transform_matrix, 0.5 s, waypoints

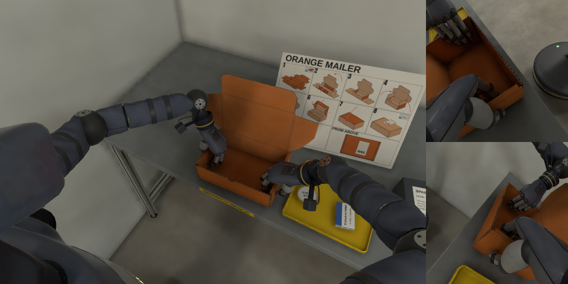R 542 -116 898, -1 11 -99, -4 99 11, 12, tips 15 37 122, 22 63 125, 4 64 125, -12 65 121, -27 63 109. L 549 128 885, -19 26 -95, 5 97 25, 4, tips 16 -37 124, 21 -56 123, 5 -57 124, -12 -55 121, -27 -55 109. Base. Camera 111 -223 1675, 51 37 -78, 51 -86 -7
right matrix: -0.999 -0.042 -0.005 0.542 -0.042 0.993 0.114 -0.116 0.000 0.114 -0.993 0.898; gripper: 0.012; thumb: 0.015 0.037 0.122; index: 0.022 0.063 0.125; middle: 0.004 0.064 0.125; ring: -0.012 0.065 0.121; little: -0.027 0.063 0.109
left matrix: -0.981 0.052 -0.185 0.549 0.003 0.967 0.256 0.128 0.193 0.250 -0.949 0.885; gripper: 0.004; thumb: 0.016 -0.037 0.124; index: 0.021 -0.056 0.123; middle: 0.005 -0.057 0.124; ring: -0.012 -0.055 0.121; little: -0.027 -0.055 0.109
base: 0.000 0.000 0.000

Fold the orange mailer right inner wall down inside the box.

right matrix: -0.999 -0.039 -0.006 0.543 -0.040 0.992 0.117 -0.115 0.002 0.117 -0.993 0.898; gripper: 0.000; thumb: 0.019 0.065 0.109; index: 0.020 0.046 0.119; middle: 0.004 0.055 0.122; ring: -0.012 0.062 0.121; little: -0.027 0.061 0.109
left matrix: -0.981 0.053 -0.189 0.549 0.002 0.966 0.259 0.130 0.196 0.254 -0.947 0.881; gripper: 0.000; thumb: 0.016 -0.070 0.108; index: 0.020 -0.041 0.117; middle: 0.005 -0.052 0.122; ring: -0.012 -0.052 0.120
base: 0.000 0.000 0.001
